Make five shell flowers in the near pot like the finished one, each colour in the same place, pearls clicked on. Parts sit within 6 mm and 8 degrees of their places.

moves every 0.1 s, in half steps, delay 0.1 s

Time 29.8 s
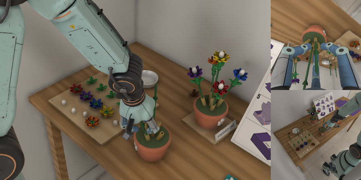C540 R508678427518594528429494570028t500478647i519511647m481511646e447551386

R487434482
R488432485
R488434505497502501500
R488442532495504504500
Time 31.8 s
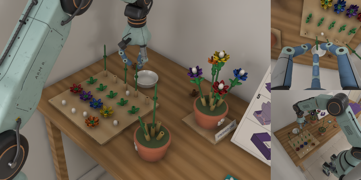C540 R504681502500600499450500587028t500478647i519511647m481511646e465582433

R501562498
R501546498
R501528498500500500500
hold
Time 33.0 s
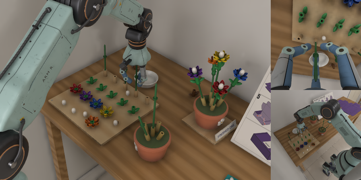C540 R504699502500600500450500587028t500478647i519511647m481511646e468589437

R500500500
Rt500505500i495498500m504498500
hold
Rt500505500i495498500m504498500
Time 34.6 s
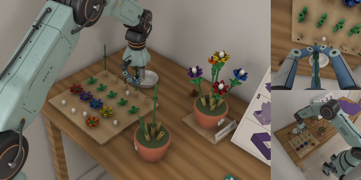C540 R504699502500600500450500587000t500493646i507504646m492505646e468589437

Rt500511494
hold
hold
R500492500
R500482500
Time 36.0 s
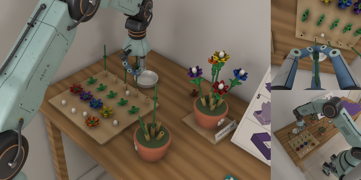C540 R504689502500600500450500587000t500493646i507504646m492505646e466584434

R515464476
R530454452503500504500
R540456433505500507500
R549458420506500510500
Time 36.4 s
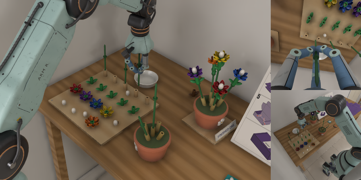C540 R507682497499600501450499587000t500493646i507504646m492505646e466580430

R550464418506500510500
R551470416506500510500
R550472413506500510500
R550474413507500508500
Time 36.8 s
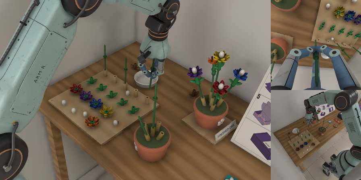C540 R518674479492599506451490586000t500493646i507504646m492505646e470572417

R550474413507500508500
R546474411506500510500
R542474411506500510500
R537474409506500510500
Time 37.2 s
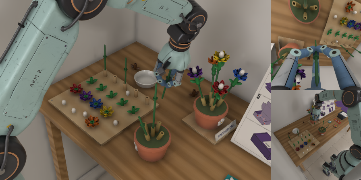C540 R529667457484598513452480585000t500493646i507504646m492505646e474567404

R529476407504500509500
R515478402504500509500
R500486405506500510500
R486512427505498507500
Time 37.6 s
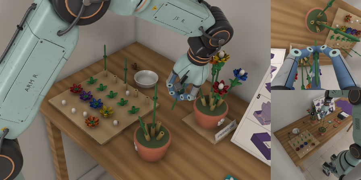C540 R534663439478596517453474584000t500493646i507504646m492505646e474565397

R479538449503498506500
R479548475
R484544496
R492526503500500500500
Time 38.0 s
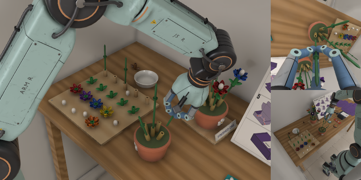C540 R530668428473594521454469583000t500493646i507504646m492505646e475564393

hold
hold
R500500500
R500502500
R498508499504502502500
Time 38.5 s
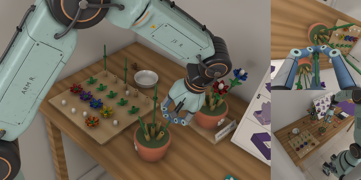C540 R529672428473594521454468583000t500493646i507504646m492505646e475564394

R496516498505502503500
R496518498
R495514502
R495512504
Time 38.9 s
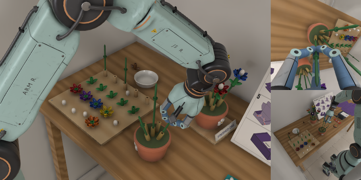C540 R528675428472593523455466583000t500493646i507504646m492505646e477565394

R496512503
hold
hold
hold
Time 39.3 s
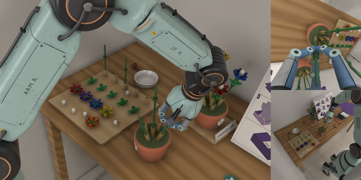C540 R528677428472593523455466583000t500493646i507504646m492505646e477566394

R496512503
R493522505
R492528507
R493528505t500509495i488494492m512493492
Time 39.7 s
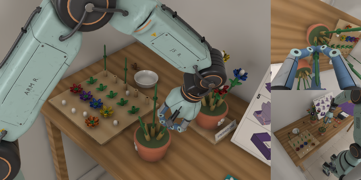C540 R527679429472593523455466583000t500493646i507504646m492505646e478566395

R495516504t500503499i496498498m504497498
R499506502t500499500i501500500m499500500
Rt500497500i503501500m497502500
Rt500495500i504502500m496503500
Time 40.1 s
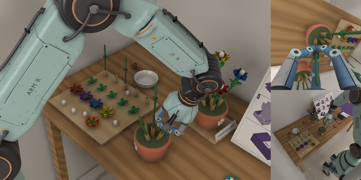C540 R526683430472593523455466583003t500491647i508505647m491505647e479567396

Rt500487500i512507500m489507500
Rt500489500i510506500m492505500
hold
hold
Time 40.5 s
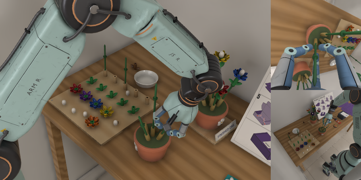C540 R526683430472593523455466583023t500480646i517509647m483510646e479567396

Rm499500500
hold
hold
R505480496
R510458489
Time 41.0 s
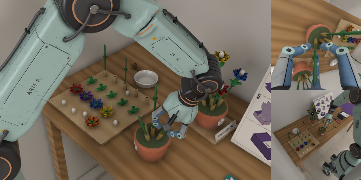C540 R526681429472593523455466583028t500478646i519511647m481511646e479567395

R516444486
R520438483
R520436483
R518436487
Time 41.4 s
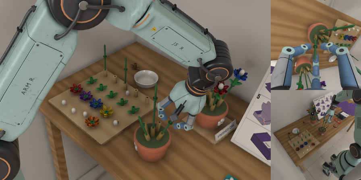C540 R530668426472593523455466583028t500478646i519511647m481511646e475563392

R518442505
R516452531499502497500
R511476565496504495500
R503496590494506495500
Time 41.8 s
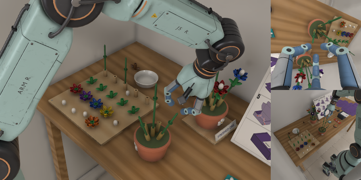C540 R533658430474594523456467583028t500478646i519511647m481511646e473562392

R489510598492508494500
R475514600493508492500
R464516599493508492500
R458516593493508492500
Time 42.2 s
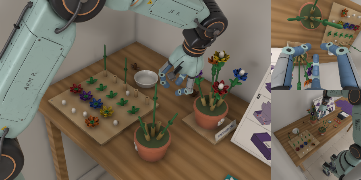C540 R530661451480596518459475587028t500478646i519511647m481511646e473565400

R454516591493508492500
R452516588493508492500
R449516589493508492500
R447516588493508492500
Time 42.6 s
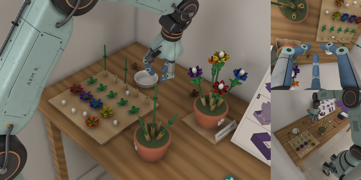C540 R519665473488599512463484592028t500478646i519511647m481511646e468567411

R447516585492508494500
R445516584492508494500
R445518584493508492500
R444522586493508492500
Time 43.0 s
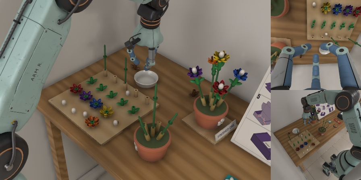C540 R509668489493600506468492594028t500478646i519511647m481511646e465570419

R447526585493508492500
R449530580492508494500
R455540569496506495500
R465552554499504497500
